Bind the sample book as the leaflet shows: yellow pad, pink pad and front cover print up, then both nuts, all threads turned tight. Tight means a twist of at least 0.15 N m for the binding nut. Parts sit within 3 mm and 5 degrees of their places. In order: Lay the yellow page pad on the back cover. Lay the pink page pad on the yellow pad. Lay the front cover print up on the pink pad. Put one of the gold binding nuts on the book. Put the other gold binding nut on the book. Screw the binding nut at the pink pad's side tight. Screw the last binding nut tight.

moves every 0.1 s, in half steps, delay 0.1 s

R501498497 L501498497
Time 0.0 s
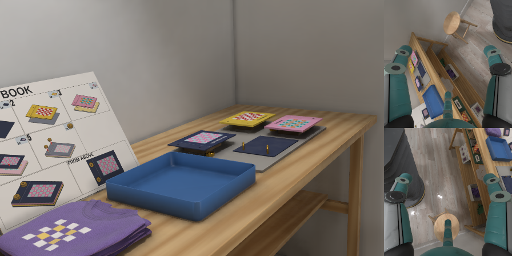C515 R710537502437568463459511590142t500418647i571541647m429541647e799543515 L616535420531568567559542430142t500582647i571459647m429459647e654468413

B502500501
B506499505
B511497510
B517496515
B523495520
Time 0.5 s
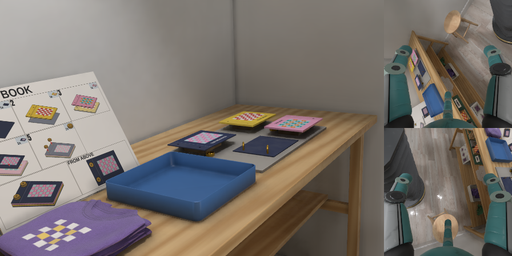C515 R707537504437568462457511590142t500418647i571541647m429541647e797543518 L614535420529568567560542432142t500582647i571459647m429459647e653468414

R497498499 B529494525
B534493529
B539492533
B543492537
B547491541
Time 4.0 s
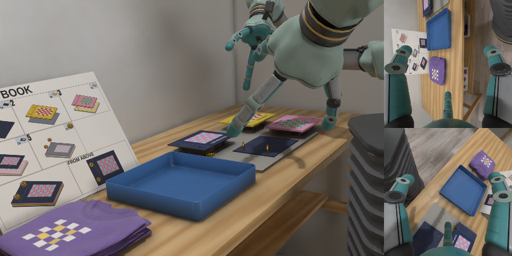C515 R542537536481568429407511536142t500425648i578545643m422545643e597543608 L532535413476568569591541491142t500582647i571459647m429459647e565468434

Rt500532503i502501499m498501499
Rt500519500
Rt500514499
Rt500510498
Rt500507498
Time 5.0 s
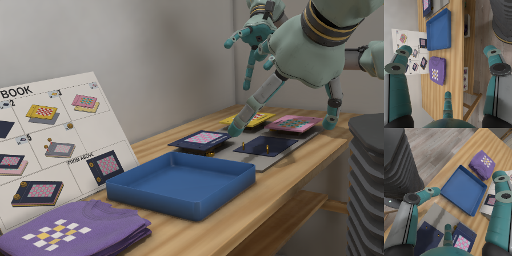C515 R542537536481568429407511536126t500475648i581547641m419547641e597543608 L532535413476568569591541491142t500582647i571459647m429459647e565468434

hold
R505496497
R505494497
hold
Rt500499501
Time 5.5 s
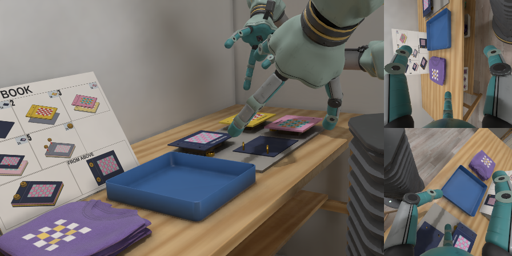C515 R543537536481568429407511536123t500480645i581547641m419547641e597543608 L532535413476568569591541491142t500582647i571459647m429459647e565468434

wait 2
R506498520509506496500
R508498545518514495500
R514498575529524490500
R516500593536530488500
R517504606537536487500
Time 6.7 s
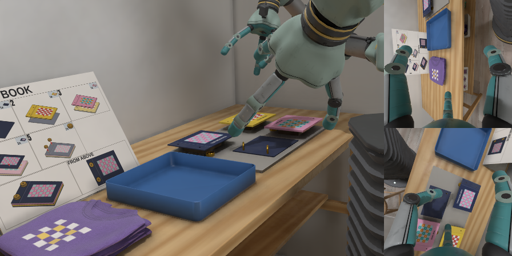C515 R546540569471590468428502570123t500479646i581547641m419547641e612530614 L532535413476568569591541491142t500582647i571459647m429459647e565468434

R511522615526552495500
R510526616521552496500
R507530615517554496500
R504536615513556498500
R503542613506558498500
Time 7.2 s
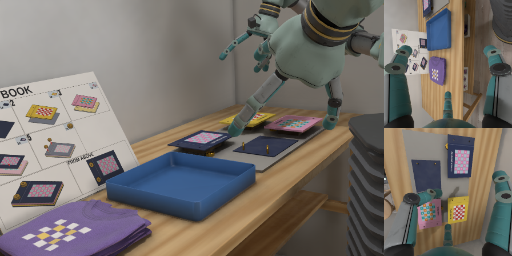C515 R548545593469595495456491590123t500479646i581547641m419547641e622528617 L532535413476568569591541491142t500582647i571459647m429459647e565468434

R499548611502560499500
R497556608493562497500
R494564603487564494500
R489572596476568489500
R484578588467568486500
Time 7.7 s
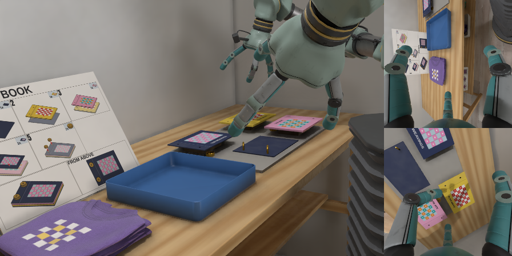C515 R548556619472596509500490600123t500479646i581547641m419547641e626532618 L532535413476568569591541491142t500582647i571459647m429459647e565468434

R481578573463564484500
R482572555463556481500
R484558537469544482500
R487544523474532486500
R492524510484518491500
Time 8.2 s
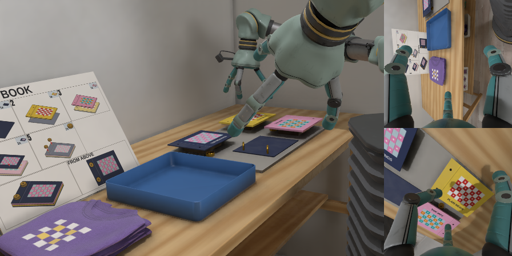C515 R544573636486599494546512588123t500479646i581547641m419547641e614535615 L532535413476568569591541491142t500582647i571459647m429459647e565468434

hold
hold
hold
hold
R497514485
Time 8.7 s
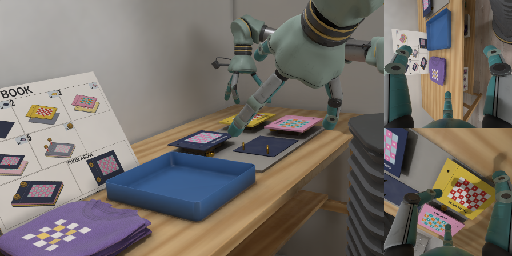C515 R543578638491599486556517581123t500479646i581547641m419547641e609535614 L532535413476568569591541491142t500582647i571459647m429459647e565468434

R492532474503500501500
R492554474
R497564485
R501562494
R502550496
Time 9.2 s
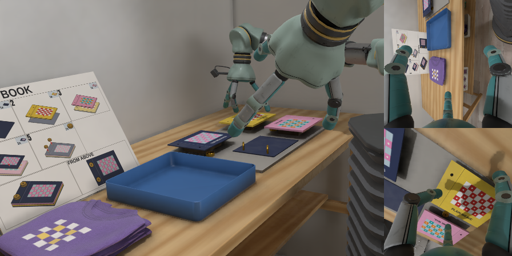C515 R541586635491599487556516581123t500479646i581547641m419547641e611540614 L532535413476568569591541491142t500582647i571459647m429459647e565468434

R502528496
hold
hold
Rt500503497
Rt500505495
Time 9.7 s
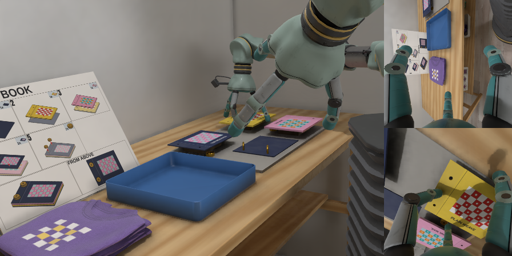C515 R541593635490599487556516581123t500479646i581547641m419547641e612543614 L532535413476568569591541491142t500582647i571459647m429459647e565468434

Rt500505495i494497504m506497504
Rt500500501i490494505m510494505
Rt500497503i480488509m520488509
Rt500495504i483490507m517490507
Rt500496503i482490505m521488506
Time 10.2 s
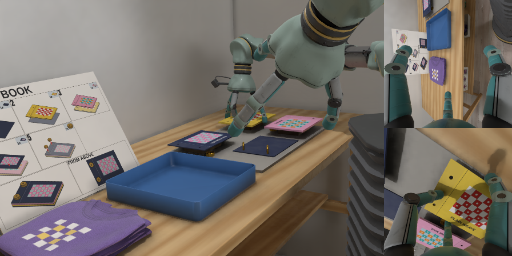C515 R542593635490599487556516581106t500481644i571540646m429540646e612543614 L532535413476568569591541491142t500582647i571459647m429459647e565468434

Ri477491506m523490506
Rt500498502m523493506
Rt500500501i477495505m522496505
Rt500502499
Rt500503498
Rt500503497
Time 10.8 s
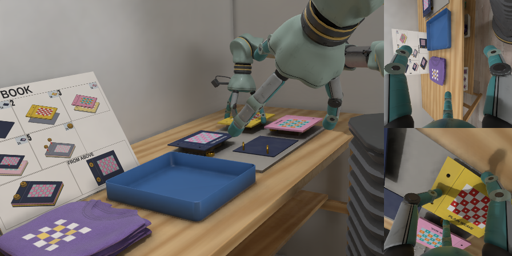C515 R542593635490599487556516581103t500478646i570535648m430535648e612543614 L532535413476568569591541491142t500582647i571459647m429459647e565468434

Rt500498501
hold
hold
R504478488t500498501
R507460474
R512454442t500499500
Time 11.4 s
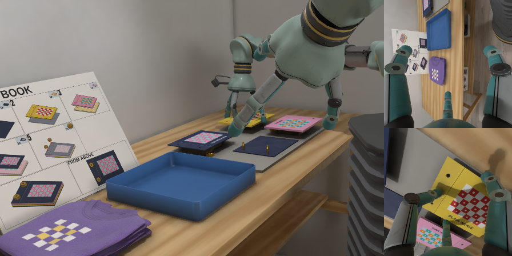C515 R542592634491599487556516581104t500478646i570535648m430535648e612543614 L532535413476568569591541491142t500582647i571459647m429459647e565468434

R517464410e527504508
R522480385
R523490372
R524494369
R524496366
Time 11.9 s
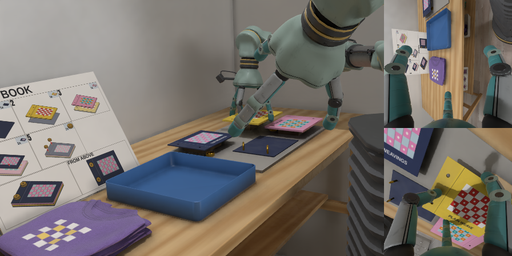C515 R545587613490599488556516581104t500477646i570535648m430535648e619543616 L532535413476568569591541491142t500582647i571459647m429459647e565468434

R524496369
R524498369
R522500377
R519504391
R515510418
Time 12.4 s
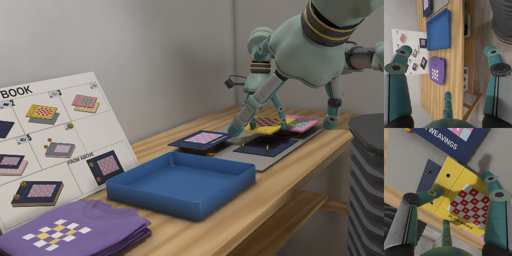C515 R550587585490599488556516581104t500477646i570535648m430535648e620545616 L532535413476568569591541491142t500582647i571459647m429459647e565468434

R512516442
R508514468
hold
hold
hold
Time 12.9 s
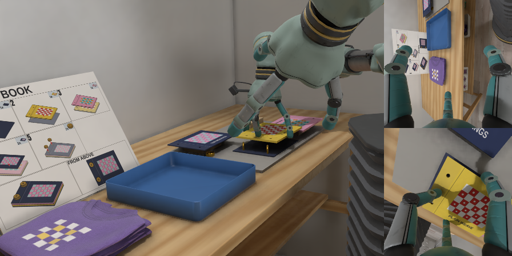C515 R552590575490599487556516581104t500477646i570535648m430535648e618547615 L532535413476568569591541491142t500582647i571459647m429459647e565468434

R501496497
R497498495502498499500
R494498492
R492500491
R492500491
R492502491501498502500
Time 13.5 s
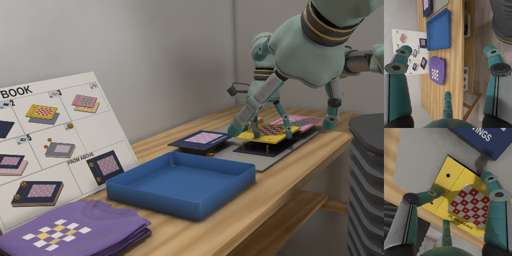C515 R550590574491599488556515582104t500477646i570535648m430535648e616548615 L532535413476568569591541491142t500582647i571459647m429459647e565468434

R494502492
R496506493
R499508496
R501510497
R503510498
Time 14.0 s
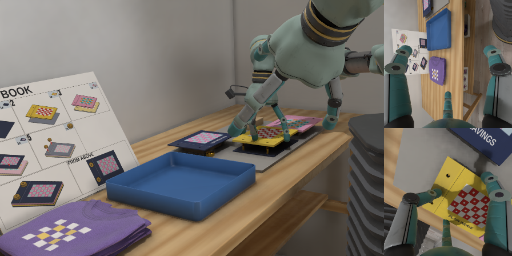C515 R549592573490599488555516582104t500477646i570535648m430535648e614549614 L532535413476568569591541491142t500582647i571459647m429459647e565468434

R503510498
R502510499
R502510499
R502510499
R503510498
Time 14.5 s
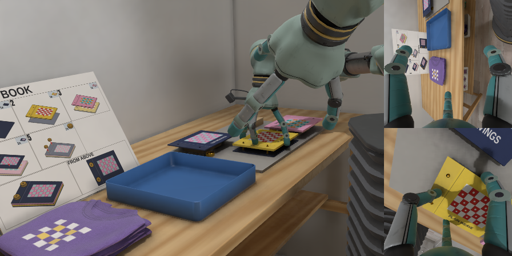C515 R549595573490599488555516582104t500477646i570535648m430535648e615550614 L532535413476568569591541491142t500582647i571459647m429459647e565468434

R502510499
R502510499
R502510499
hold
hold
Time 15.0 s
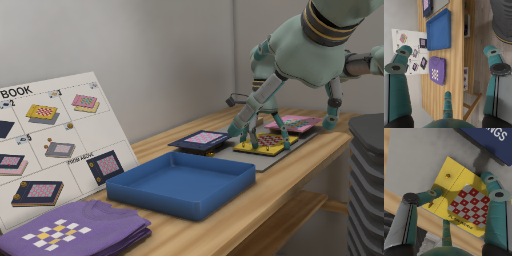C515 R549598574490599488555516582104t500477646i570535648m430535648e615551614 L532535413476568569591541491142t500582647i571459647m429459647e565468434

hold
Ri507504497m493504497
Rt500502499i516510491m484510491
Rt500503499i520512488m480512488
R501498497t500501500i516511489m484511489
Rt500499501i502504498m498504498
Rt500498501i495501503m505501503
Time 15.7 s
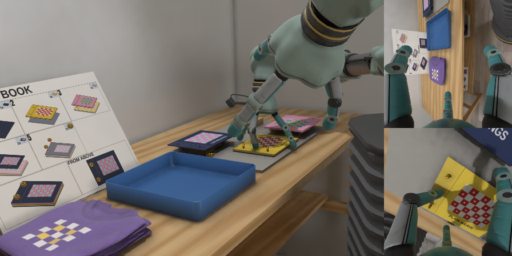C515 R549598574491599488555515582130t500479646i588546638m412546638e615551614 L532535413476568569591541491142t500582647i571459647m429459647e565468434

Ri493499504m507499504
Rt500501499m505499503
Rt500506495
hold
Rt500502498i499500500
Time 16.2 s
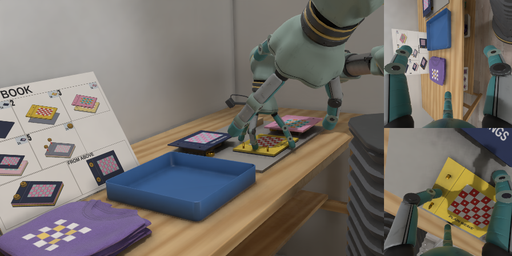C515 R549599573491599488555515582123t500479645i582546641m418546641e615552614 L532535413476568569591541491142t500582647i571459647m429459647e565468434

Rt500498502
Rt500497503i500501500
R503492498t500497503i500501500m501501500
R503466498t500498502
R504436499500504500500t500498501
R513420513500524500500
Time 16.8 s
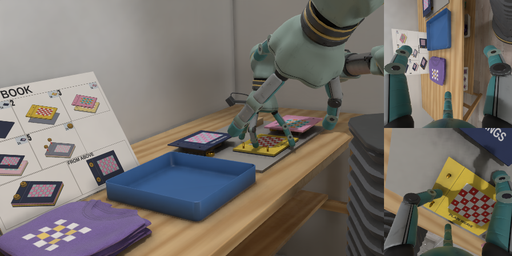C515 R549597573491599488555515582123t500479646i581547641m419547641e615551614 L532535413476568569591541491142t500582647i571459647m429459647e565468434

R524424529500548500500
R537446545500570500500
R544468552500584500500
R548486557500592500500
R546492558500594500500t500501500
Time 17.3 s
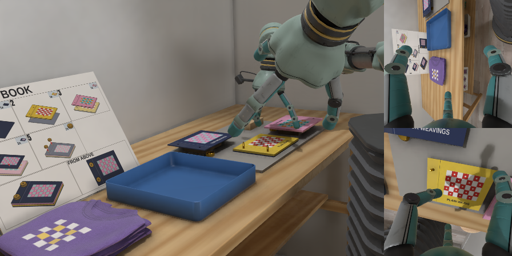C515 R555584582486599493585516551124t500478646i581547641m419547641e622544617 L532535413476568569591542491142t500582647i571459647m429459647e565468434

R546496558500594500500
R546496558500594500500
R548496557500594500500
R546496558501594502500
R548496557501594502500
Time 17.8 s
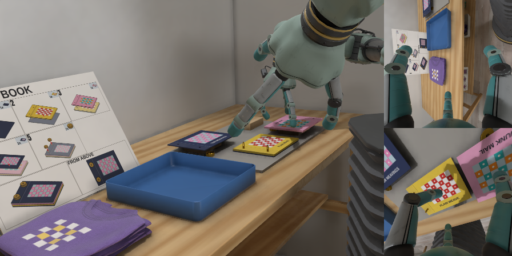C515 R565583595485599504597516482123t500479646i581547641m419547641e637538619 L532535413476568569591541491142t500582647i571459647m429459647e565468434

R546496558501594502500
R546498558500594500500
R546498558500594500500
R546498558500594500500
R546496558501594502500
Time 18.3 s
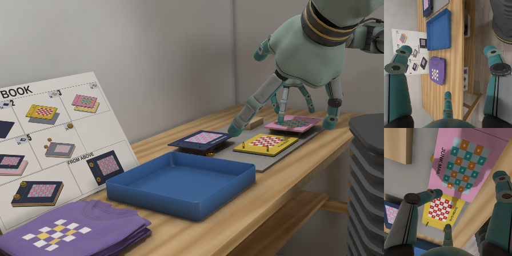C515 R575583609490599513561516423123t500479646i581547641m419547641e648530618 L532535413476568569591541491142t500582647i571459647m429459647e565468434

R544496560501592502500
R544496560503594501500
R544496560502594499500
R545496557502592499500
R543496553500588500500
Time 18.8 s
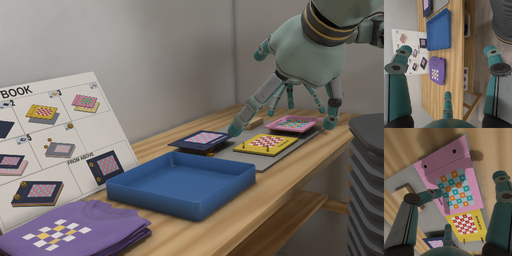C515 R583583621500599517502517401123t500479646i581547641m419547641e654526617 L532535413476568569591541491142t500582647i571459647m429459647e565468434

R540496550501580502500
R532496541503566501500
R525498531503550501500
R515498519502530499500
hold
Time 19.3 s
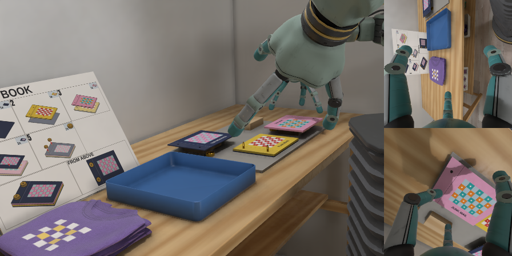C515 R592583632509598515446517418123t500479646i581547641m419547641e656524616 L532535413476568569591541491142t500582647i571459647m429459647e565468434

hold
hold
R503520498
R506542498499498503500
R506554498
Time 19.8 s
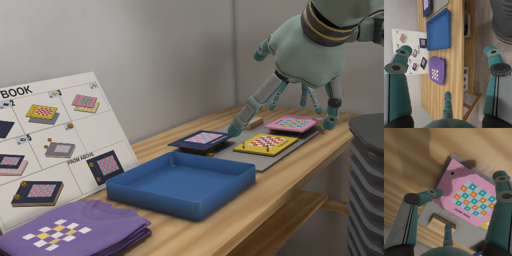C515 R592584633510598514444518419123t500479646i581547641m419547641e656524616 L532535413476568569591541491142t500582647i571459647m429459647e565468434

R504546499
R503528498
hold
hold
hold
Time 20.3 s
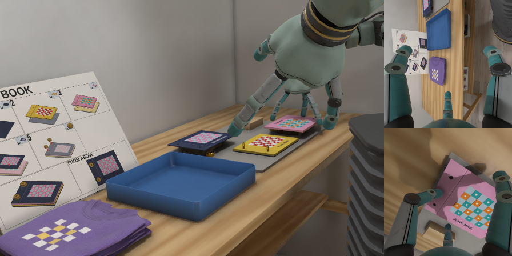C515 R593593633509599514444517419123t500479646i581547641m419547641e657525616 L532535413476568569591541491142t500582647i571459647m429459647e565468434

R502498499t500500499i495497503m506496503
Ri489494505m509494504
Rt500499500i480488509m520488509
Rt500500501i480488508m520489508
Ri480488506m521488506
Rt500500501i477490506m523490506
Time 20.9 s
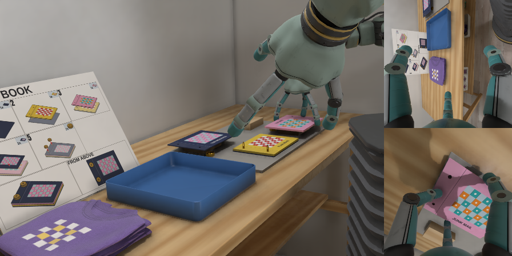C515 R593593633509599514444517419105t500479646i571537647m429538647e657525616 L532535413476568569591541491142t500582647i571459647m429459647e565468434

Rt500501499i477493505m522492505
Rt500503497i478496505m522495505
Rt500504496m522496505
Rt500499500m522497505
Rt500496503
hold
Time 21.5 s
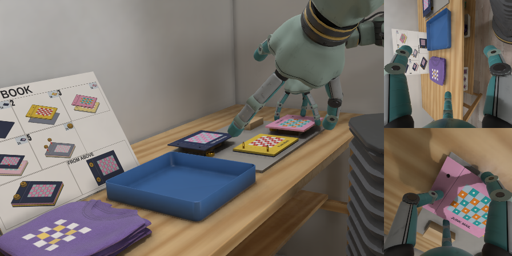C515 R593593633509599514444517419102t500481644i570535647m429535647e657525616 L532535413476568569591541491142t500582647i571459647m429459647e565468434

hold
R497478495500492500500
R488460493500480500500e492510503
R472456487500456500500e486514504
R456466481500436500500e476518507
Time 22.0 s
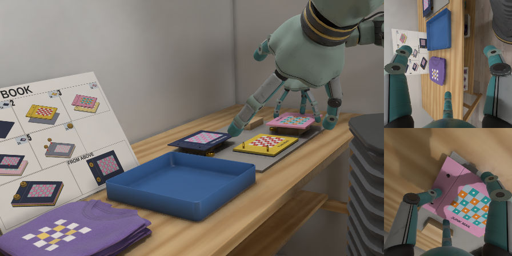C515 R592591633509599514448517416104t500477647i570535647m430535647e657525616 L532535413476568569591541491142t500582647i571459647m429459647e565468434

R446480473500420500500
R440490468500412500500
R440494463500410500500
R439494459500410500500
R440496453501410502500
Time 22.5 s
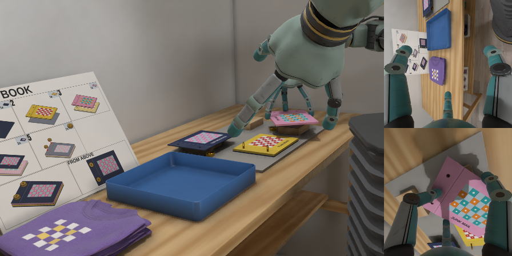C515 R579587627499599516509517402104t500477647i570535647m430535647e651528617 L532535413476568569591541491142t500582647i571459647m429459647e564468434

R440496449501408502500
R443496442498408501500
R445496438498408501500
R450496435500410500500
R453496433501410502500
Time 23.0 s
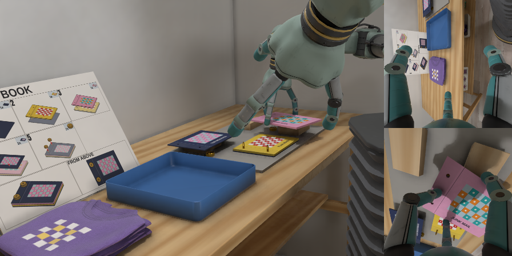C515 R566587617489599512565516426104t500477647i570535647m430535647e643534618 L532535413476568569591541491142t500582647i571459647m429459647e565468434

R457496428500410500500
R461496427498410501500
R466496424500408500500
R471496423500408500500
R476496424500408500500
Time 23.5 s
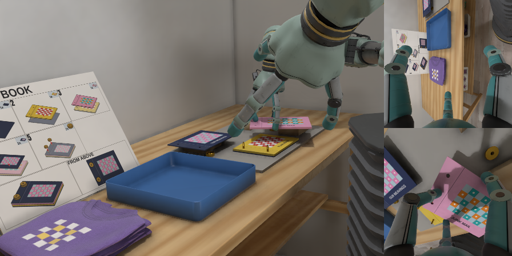C515 R556587600483599501598517491104t500477647i570535647m430535647e633541618 L532535413476568569591541491142t500582647i571459647m429459647e565468434

R482496426500410500500
R487498427498410501500
R491498429498412501500
R496500436500418500500
R499504443500426500500
